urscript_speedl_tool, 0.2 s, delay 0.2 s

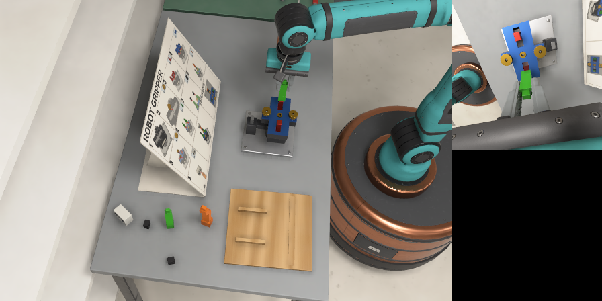R 177 1068 867, 0 100 0, -99 0 14, 17. Camera 2082, 1 85 52, 100 -2 0

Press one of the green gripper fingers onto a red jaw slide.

speedl(in_tool([-0.003, 0.000, 0.018, 0.00, 0.00, 0.00]), a=5)
rq_move(255)
